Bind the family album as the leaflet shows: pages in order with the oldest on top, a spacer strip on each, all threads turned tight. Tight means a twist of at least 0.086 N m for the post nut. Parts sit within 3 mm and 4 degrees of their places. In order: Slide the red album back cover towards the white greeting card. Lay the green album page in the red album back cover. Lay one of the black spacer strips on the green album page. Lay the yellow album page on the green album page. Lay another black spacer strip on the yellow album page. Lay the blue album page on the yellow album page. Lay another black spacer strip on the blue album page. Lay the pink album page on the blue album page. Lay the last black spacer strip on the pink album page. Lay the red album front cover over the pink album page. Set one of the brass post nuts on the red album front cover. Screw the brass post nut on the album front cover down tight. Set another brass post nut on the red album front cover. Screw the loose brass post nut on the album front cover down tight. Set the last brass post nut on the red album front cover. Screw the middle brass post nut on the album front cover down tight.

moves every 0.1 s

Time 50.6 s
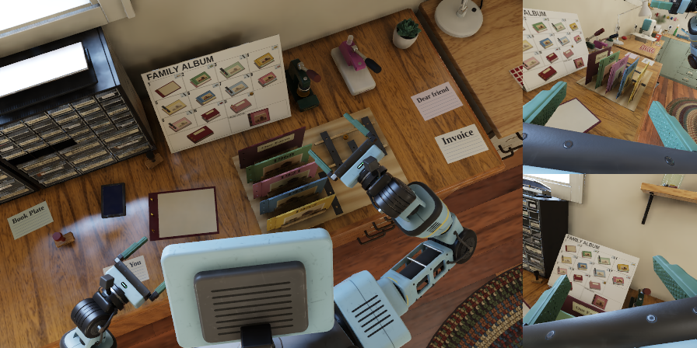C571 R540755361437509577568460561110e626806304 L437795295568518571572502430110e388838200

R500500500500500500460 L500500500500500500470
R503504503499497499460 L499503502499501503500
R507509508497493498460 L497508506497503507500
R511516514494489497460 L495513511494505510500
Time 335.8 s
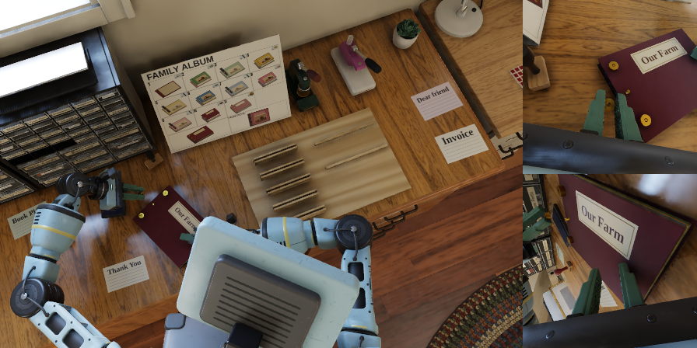C571 R442846315424561523559579483024e560799306 L410842349570571509513500401014e359800268

L501501500
L507502495
L514504490e495498494
L517504488500500499500e495498494
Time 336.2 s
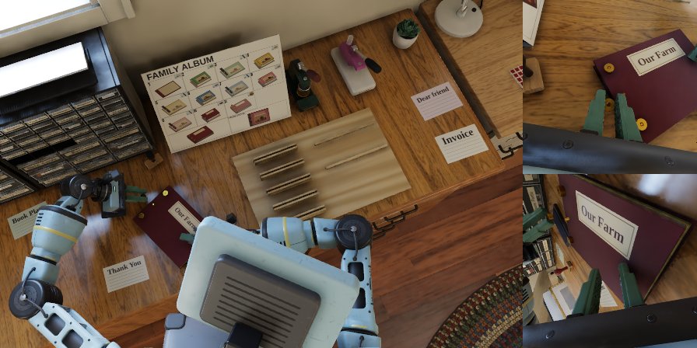C571 R442846315424561523559579483024e560799306 L413843347570571509513500401014e358800266

L517504489
L513506491
L508507494
L503508498
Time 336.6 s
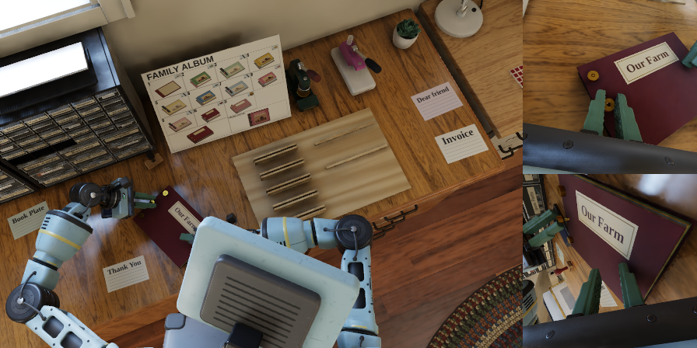C571 R442846315424561523559579483024e560799306 L418845343570570509513500401014e357800264

L501508500
L500505500
hold
hold
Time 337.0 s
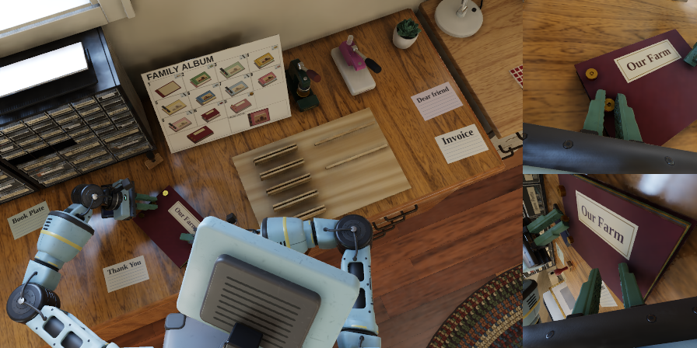C571 R442846315424561523559579483024e560799306 L419847343570570509513500401014e357801264

L499501501500500500514
hold
hold
hold
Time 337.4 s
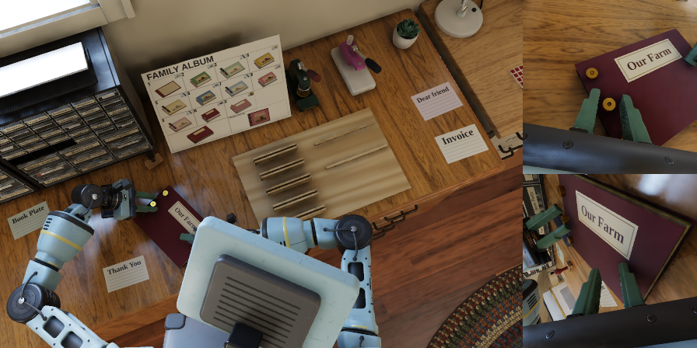C571 R442846315424561523559579483024e560799306 L419847343570570509513500401028e357801264

L500500500499500502500
L500501500499500506500
L500501501498500511500
L500502500498500515500
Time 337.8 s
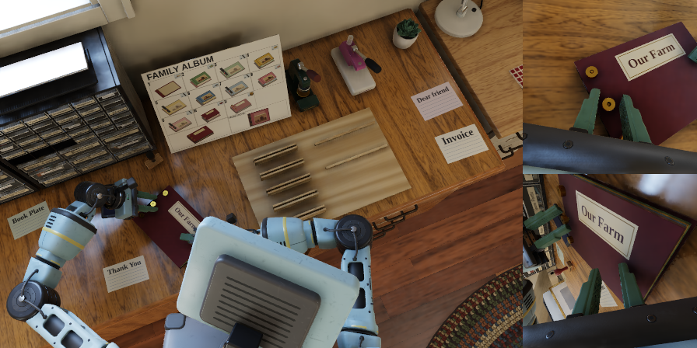C571 R442846315424561523559579483024e560799306 L419847343562578508513500401028e358800265

L499501500498500516500
L498501500497500517500
L498501501497500517500
L499501501497501517500
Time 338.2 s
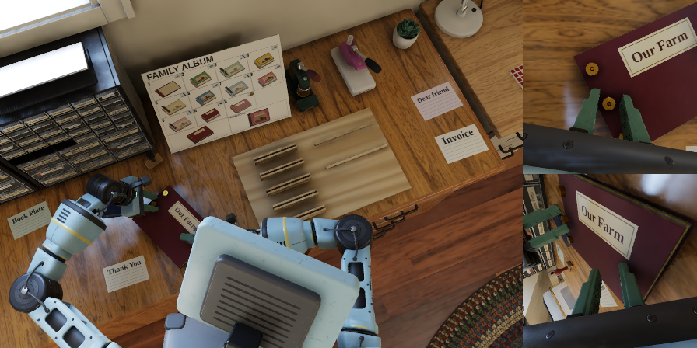C571 R442846315424561523559579483024e560799306 L418848343540591505513500401028e360796270

L498502500497501517500
L498502500498500517500
L498502500498500517500e512488516
L498501500498500517500
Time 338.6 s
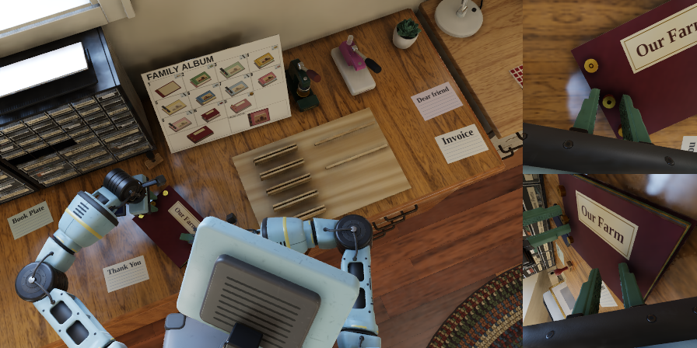C571 R442846315424561523559579483024e560799306 L417848343519598502513500401028e365792276

L498500501498500515500
L498500501498500512500
L498501500498488508500
L499501500499468504500
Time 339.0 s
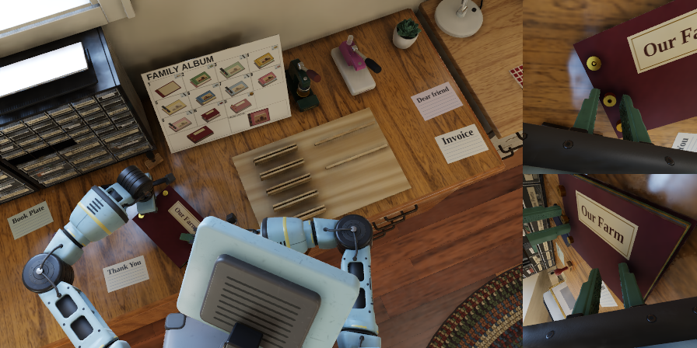C571 R442846315424561523558579483024e560799306 L417848343501600500520500402028e369789281

L500501500499453501500
L500500501500448500500
L500500501500447500500
L500501500500447500500e500498500
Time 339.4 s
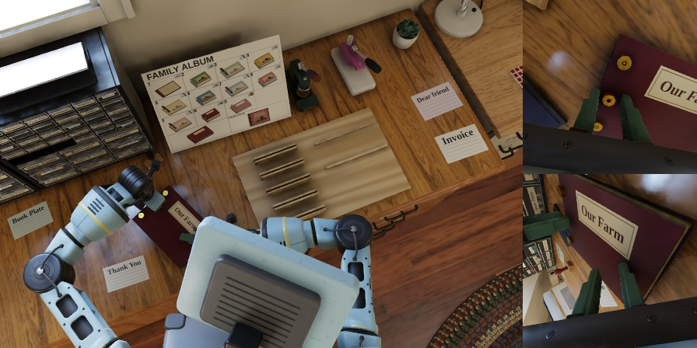C571 R442846315424561523559579483024e560799306 L417848343500600500586500448028e369790281

L500501500500446500500
L500500501500446500500
L499501501500447500500
L499501501500447500500
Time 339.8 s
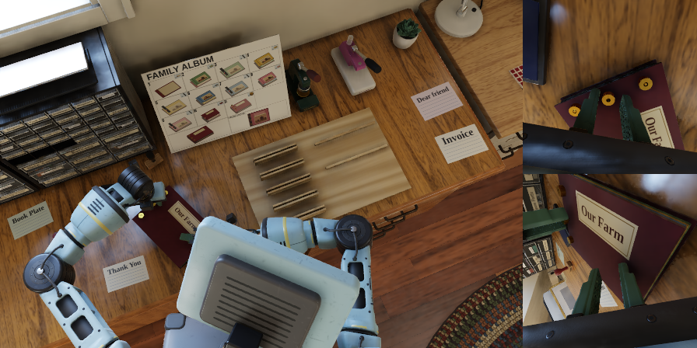C571 R442846315424561523558579483024e560799306 L417848343500600500597500525028e369790281

L500501500499447500500e500499500
L500500500499447500500
L500500501500447500500
L499501500500447500500
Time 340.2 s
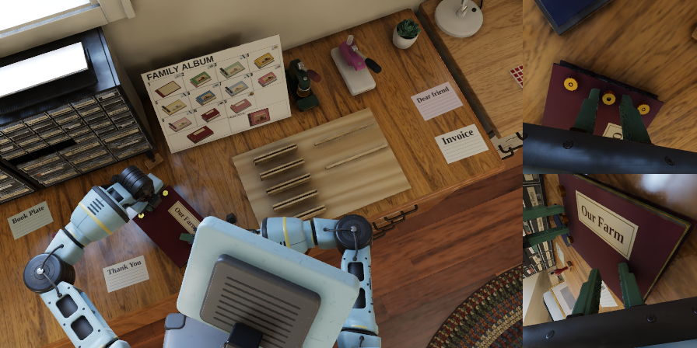C571 R442846315424561523558579483024e560799306 L417848343501600500551500586028e369790281

L500501500500447500500
L500500501499447500500e501498501
L500500501499447500500
L500500501500447500500
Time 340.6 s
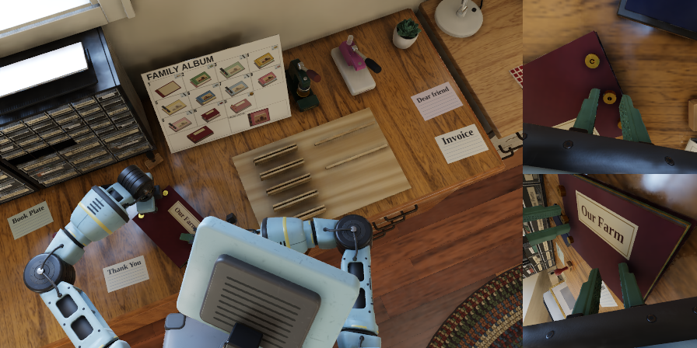C571 R442846315424561523558579483024e560799306 L417848343501600500475500597028e370790281

L500501500500459500500
L499501500500480500500
hold
hold
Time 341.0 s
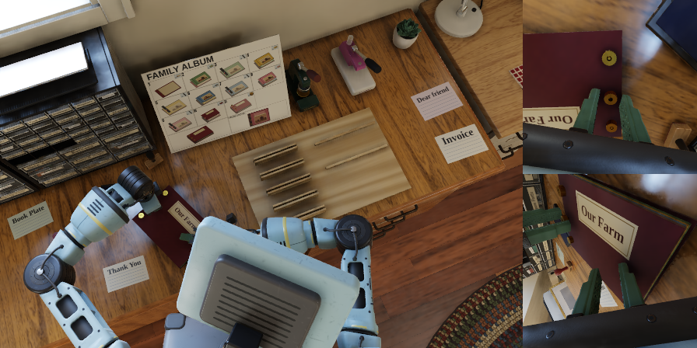C571 R442846315424561523558579483024e560799306 L417848343501600500449500586028e369791281

L500500501499500500500
hold
L500500500500500500500
hold
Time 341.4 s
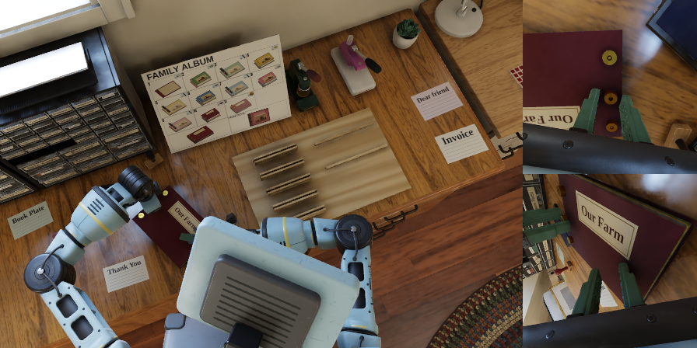C571 R442846315424561523558579483024e560799306 L417848343501600500449500586028e370791281

hold
L498502501500500500494
L498502500500504500500
L498502500500523500500
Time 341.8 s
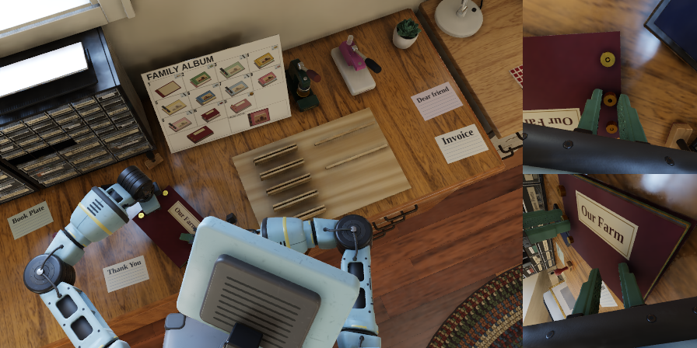C571 R442846315424561523558579483024e560799306 L417849342501600500455500589022e369791281

L499501500500544500494
L499501501500554500500e501496502
L500500501500555500494
L500500501500555499500
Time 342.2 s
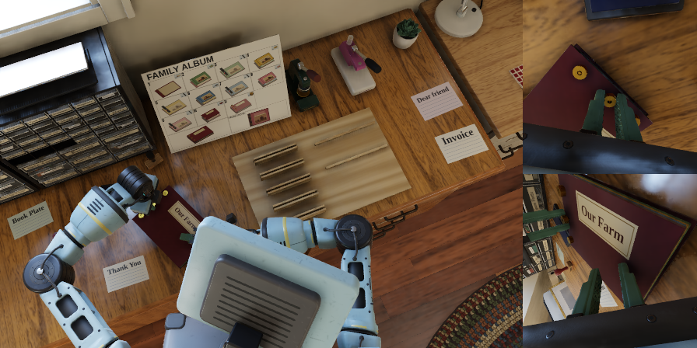C571 R442846315424561523558579483024e560799306 L416849343500600500530500595015e369790281

L500500500500556499500
L500500500500556500500
L500500500500556500495
L500500500500555499504e500497500
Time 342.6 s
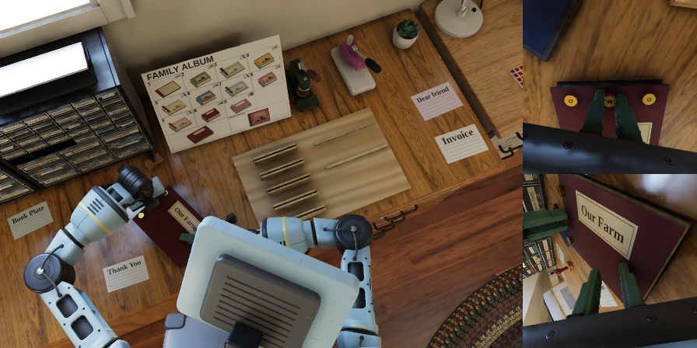C571 R442846315424561523558579483024e560799306 L416849343500600500591500542015e369791281

L500500500500556499500
L500500500500556500500
L500500499500555500500
L499500499500556499500
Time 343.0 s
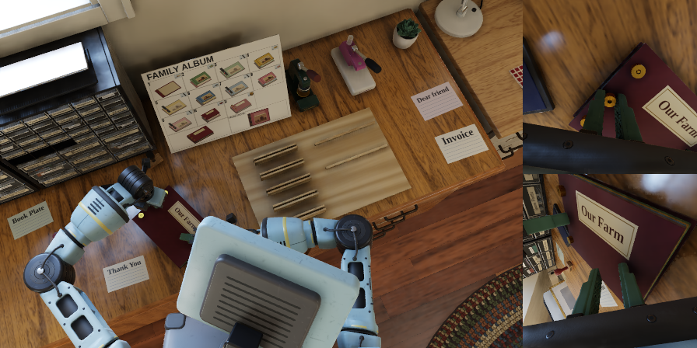C571 R442846315424561522558579483024e560799306 L416849343500600500592500462015e370790281

L499500500500556499500e499497499
L499500500500555500500
L499500500500555500500
L499500500500556500500
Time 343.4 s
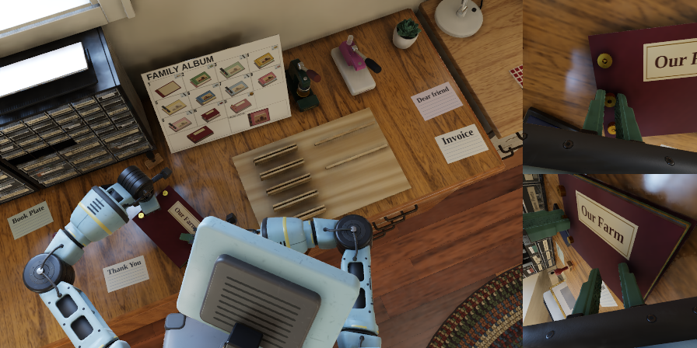C571 R442846315424561522558579483024e560799306 L417849343501600500535500406015e369790281

L499500500500556500500
L499500500500555500500e499498499
L499500500500556500500
L499500501500556500500
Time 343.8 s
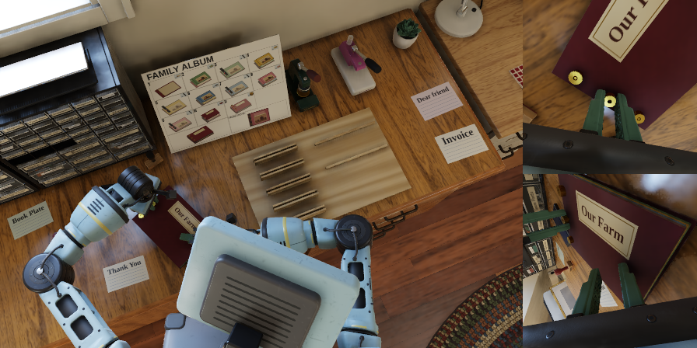C571 R442846315424561522558579483024e560799306 L417849342500600500455500411015e369789281

L499500501500556500500
L499500501500556499500e499498499
L499500501500555499500
L499501501501555500500
